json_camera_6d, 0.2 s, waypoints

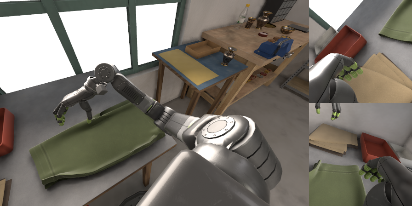R -301 69 498, -20 88 43, -91 0 -41, 74, tips 15 2 124, 21 91 125, 4 91 125, -13 92 122, -27 91 109. L -515 294 240, -6 67 74, 31 72 -62, 62, tips 15 -9 125, 21 -85 126, 4 -86 125, -12 -86 122, -28 -88 109. Base. Head -48 45. Camera 556, 6 -67 -74
{"right": {"position": [-0.301, 0.069, 0.498], "rotation": [0.360, 0.470, -0.806, -0.912, -0.005, -0.410], "gripper": 0.074, "thumb": [0.015, 0.002, 0.124], "index": [0.021, 0.091, 0.125], "middle": [0.004, 0.091, 0.125], "ring": [-0.013, 0.092, 0.122], "little": [-0.027, 0.091, 0.109]}, "left": {"position": [-0.515, 0.294, 0.240], "rotation": [0.949, -0.193, 0.251, 0.311, 0.720, -0.620], "gripper": 0.062, "thumb": [0.015, -0.009, 0.125], "index": [0.021, -0.085, 0.126], "middle": [0.004, -0.086, 0.125], "ring": [-0.012, -0.086, 0.122], "little": [-0.028, -0.088, 0.109]}, "base": [0.000, 0.000, 0.000], "head": [-0.843, 0.785]}

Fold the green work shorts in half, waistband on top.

{"right": {"position": [-0.342, 0.103, 0.467], "rotation": [0.484, 0.498, -0.719, -0.863, 0.134, -0.488], "gripper": 0.074, "thumb": [0.015, 0.002, 0.124], "index": [0.021, 0.091, 0.125], "middle": [0.004, 0.091, 0.125], "ring": [-0.013, 0.091, 0.122], "little": [-0.028, 0.094, 0.107]}, "left": {"position": [-0.514, 0.294, 0.239], "rotation": [0.948, -0.192, 0.252, 0.311, 0.722, -0.619], "gripper": 0.062, "thumb": [0.015, -0.008, 0.124], "index": [0.022, -0.085, 0.126], "middle": [0.004, -0.086, 0.125], "ring": [-0.012, -0.086, 0.122], "little": [-0.028, -0.088, 0.109]}, "base": [0.000, 0.000, 0.000], "head": [-0.843, 0.785]}
